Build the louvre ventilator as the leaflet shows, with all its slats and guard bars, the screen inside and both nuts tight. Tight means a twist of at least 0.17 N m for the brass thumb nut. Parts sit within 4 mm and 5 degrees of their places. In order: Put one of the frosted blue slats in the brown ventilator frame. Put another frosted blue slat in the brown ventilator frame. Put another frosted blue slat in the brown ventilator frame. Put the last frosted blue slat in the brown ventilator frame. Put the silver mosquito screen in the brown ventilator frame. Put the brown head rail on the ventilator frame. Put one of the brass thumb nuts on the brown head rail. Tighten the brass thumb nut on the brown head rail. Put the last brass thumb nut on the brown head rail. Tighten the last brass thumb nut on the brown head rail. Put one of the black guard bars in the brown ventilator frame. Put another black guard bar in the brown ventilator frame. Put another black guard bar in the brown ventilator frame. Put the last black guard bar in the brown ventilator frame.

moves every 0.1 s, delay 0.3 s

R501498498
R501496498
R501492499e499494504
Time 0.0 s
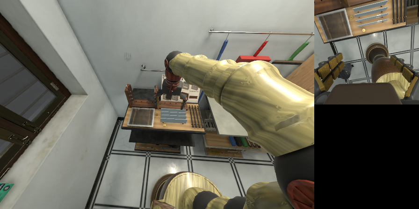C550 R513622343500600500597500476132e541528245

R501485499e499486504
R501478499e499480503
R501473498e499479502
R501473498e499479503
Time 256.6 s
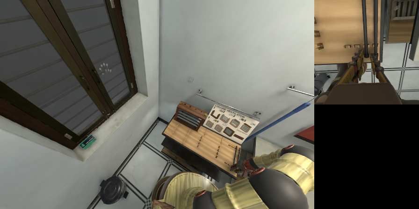C550 R667776283500600500582500443021e630609267

R499503500
hold
hold
hold
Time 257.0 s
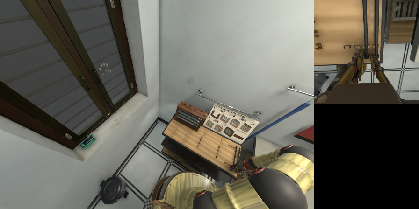C550 R667777283500600500583500444021e631611267

hold
hold
R498498498
hold
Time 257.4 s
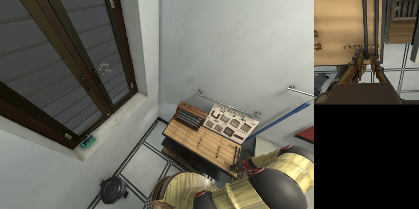C550 R667778283500600500583500444021e631611267

R498498499
hold
hold
hold
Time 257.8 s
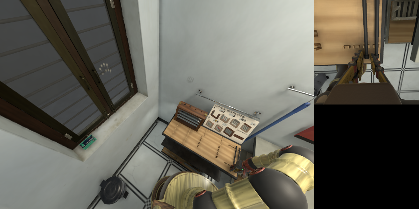C550 R667778283500600500583500444021e631611267

R499499499500500500490
hold
R499498499
hold
hold
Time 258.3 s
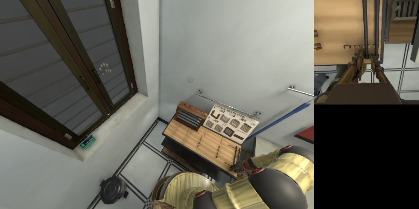C550 R667778283500600500583500444021e631611267

hold
R499496500
R500483501
R501467503500500500495
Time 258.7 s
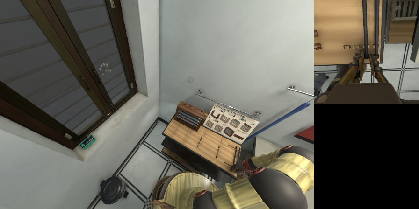C550 R667778283500600500583500444015e631611267

R504454507
R506449510
R510449514
R512451518501500500506
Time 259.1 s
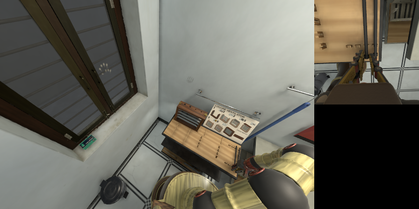C550 R667769284500600500582500443015e629606267

R513454521501500499505
R516454524
R517457526501500500500
R519459529
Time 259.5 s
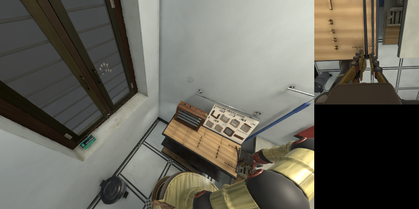C550 R672749291501600501583500443015e624591267

R520463531502500499500
R522465532
R521465532
R520463530501500499500
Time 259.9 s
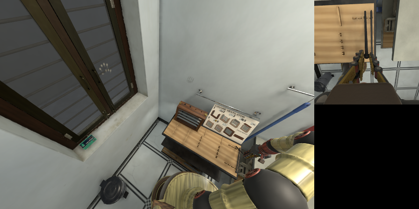C550 R679732302501600501583500444015e620583269

R517458527
R512455525501500499490
R500453527
R487452530500500500500
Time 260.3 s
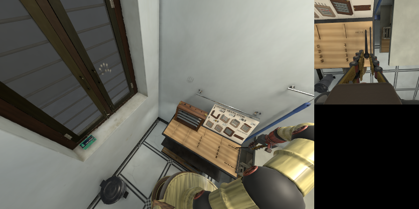C550 R688718315502600503583500443015e618580272

R473451534
R465451536500500501500
R460452536
R460452536499500501500
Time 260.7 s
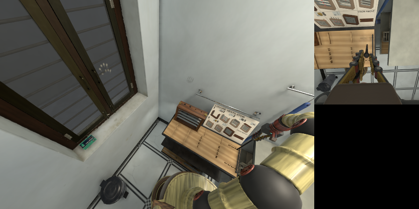C550 R687699327503600503583499444015e613574276

R461452536
R461453536499500502500
R461452536
R460453536
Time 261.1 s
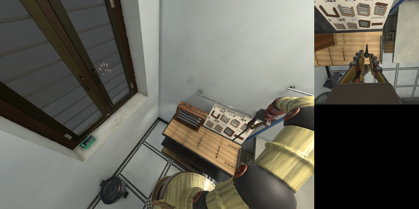C550 R672680343502600502583499444015e602563279

R458455537500500501500
R455459538
R452464540500500501500
R450470542
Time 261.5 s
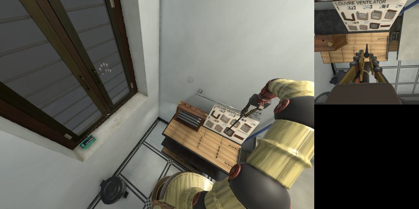C550 R656661358501600501583500444015e591557282

R448477543500500501500
R446484543
R445491543
R444494543
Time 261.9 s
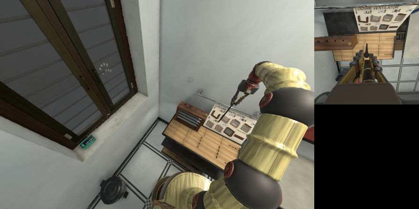C550 R637647376500600500583500444015e583555288

R446497540
R451498536
R464499525
R478499515
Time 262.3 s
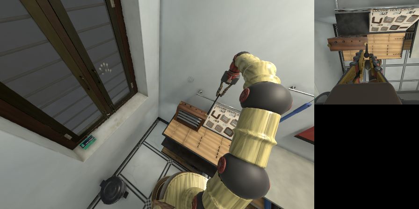C550 R615644394500600499583500444015e575558297

R491498506
R498498501
hold
hold
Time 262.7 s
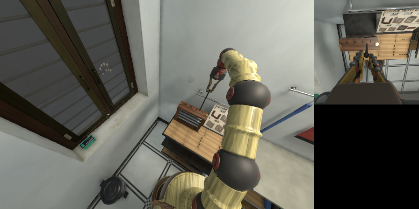C551 R602644404500600499583500444015e570562303

hold
hold
hold
hold
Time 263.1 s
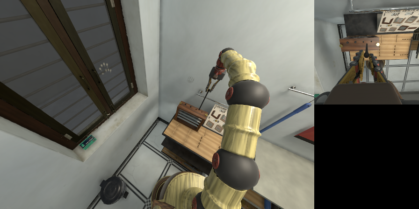C550 R601644405499600500583501444015e569562305

R501497497
R501497496
hold
hold
hold
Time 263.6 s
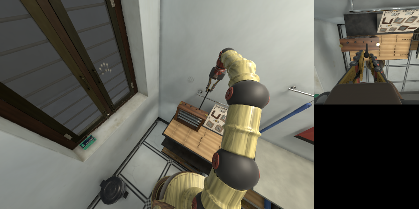C550 R601644405499600500583500444015e569562304

R495502501502500499500
R489505504504500499500
R487505504504500499500
R489503503503500499500
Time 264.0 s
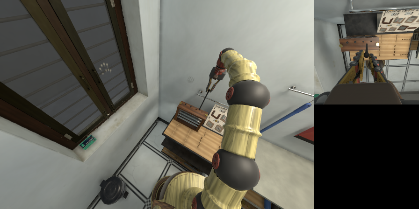C550 R601644405499600500583500444015e569562304

R493502501502500499500
R497500500
R500498499
hold
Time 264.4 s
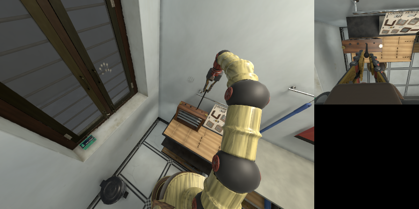C550 R597647407501600505583502444015e567561303

hold
hold
hold
R500500498
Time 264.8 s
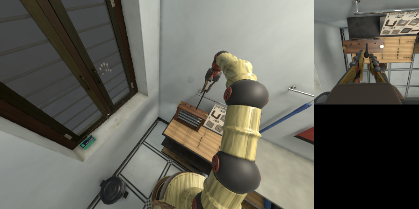C550 R596648407502600505583502444015e566560303

R500502498
R500504498
R501503498
R501503498
R501503498
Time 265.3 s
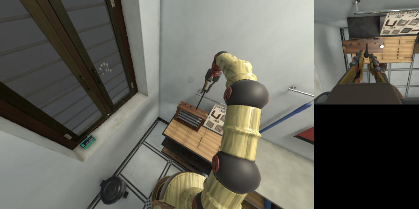C550 R596649407502600505583502444015e566561303

R500504497
R500503497
R500501498
hold
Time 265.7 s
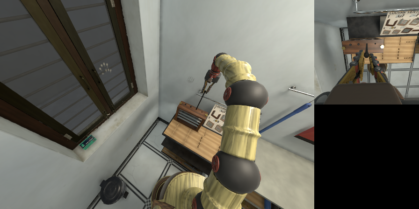C550 R596651407502600505583502444015e566561303

hold
hold
R501510498
R501524498
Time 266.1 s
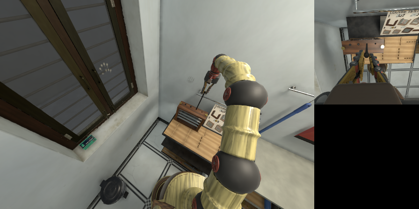C550 R596652407502600505583502444015e566561303

R501537498
R501539499501499499500
R500542498
R500542498
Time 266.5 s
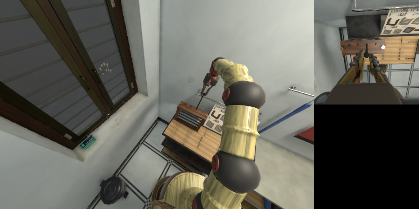C550 R596660407501600505583502444015e567563305

R500541498
R501539498
R501529498
R501517497
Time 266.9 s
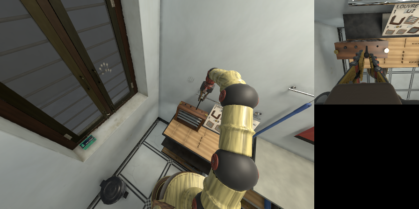C550 R596678407502600506583501444015e567568308

R500506498
R500501498
hold
hold
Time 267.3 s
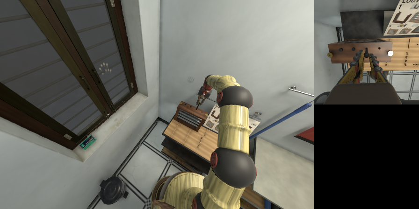C551 R596690407502600506583502444015e568573310

hold
hold
R501498499
hold
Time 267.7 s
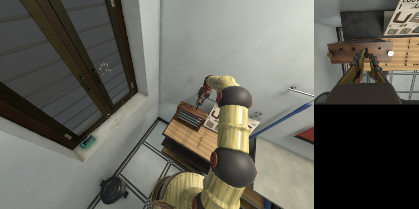C550 R596690407502600506583501444015e568574311

hold
R500506498500501500500
R500514498
R499519498
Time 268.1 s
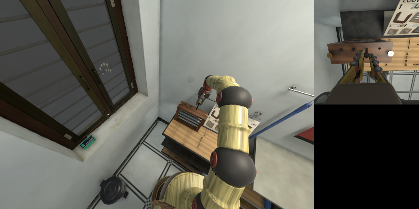C550 R596690407502600506583501444015e568574311

R500518498500500501500
R500518498
R500518498
R500516498
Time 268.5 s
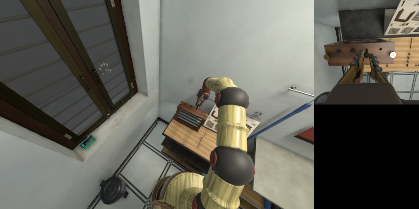C550 R596697407502600506583501444015e569577313

R500512498
R500506498
R500502498
hold
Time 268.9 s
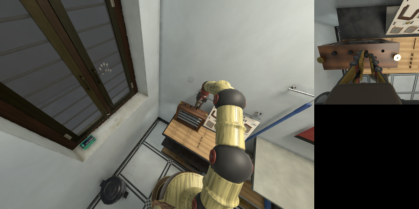C551 R596705407502600505583502444015e570581315

hold
R501498499
hold
hold
R500499498
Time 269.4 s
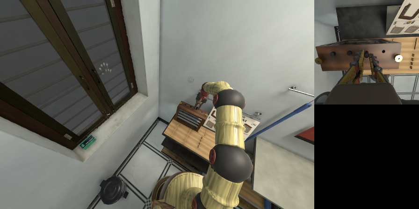C551 R596707407502600506583502444015e570582316

R500500498
R500501498500500499500
R501502499
R501502499
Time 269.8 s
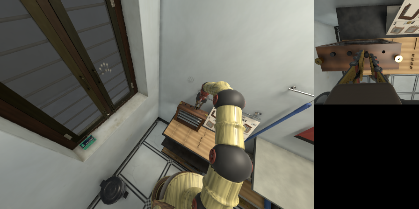C551 R596707407502600505583502444015e570582316

R501503499
R501502498
R500503498
R500503498
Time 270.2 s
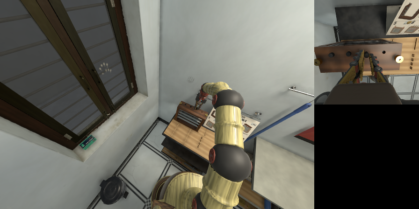C551 R596709407502600505583501444015e570583317

R500503499
R501503499
R501503498
hold
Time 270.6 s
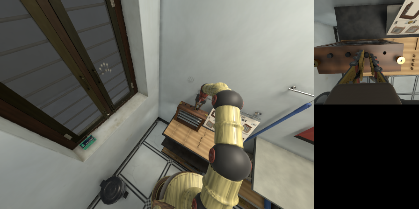C550 R596711407502600505583501444015e570584317

hold
hold
R500498499500500500514
R500498499500500500511
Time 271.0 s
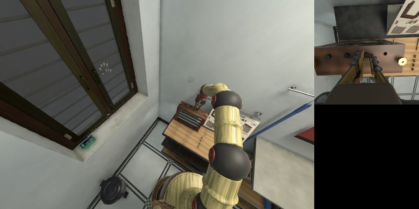C551 R596713407502600505583501444015e570585318

hold
hold
hold
hold
R501496498
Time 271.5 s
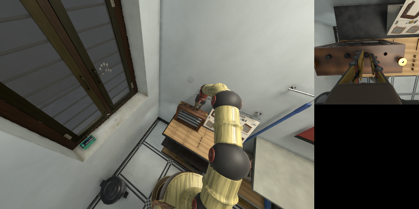C550 R596713407502600505583501444021e570586318

R501483497
R503468494
R511463479
R521470459
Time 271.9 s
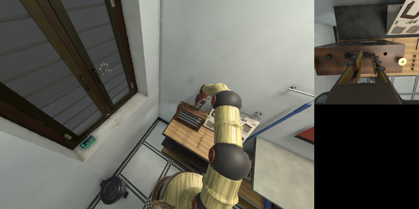C551 R596712407502600505583501444026e570585318

R530485445
R534497440
R534506438
R534507439
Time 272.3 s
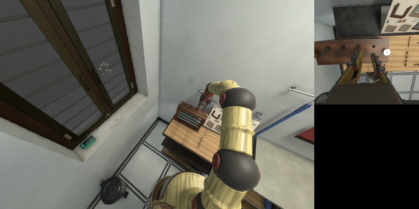C551 R602699396503600506583501444026e571574309

R534508439
R533509439499500500495
R533513440498500500500
R534518441
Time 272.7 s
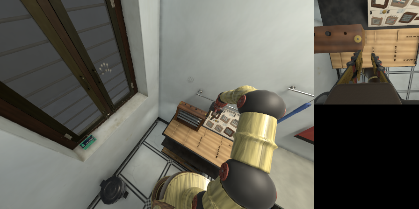C550 R616702371502600506583502444026e577565297

R534523444498500500505
R534527446
R534530447498500500500
R533531447
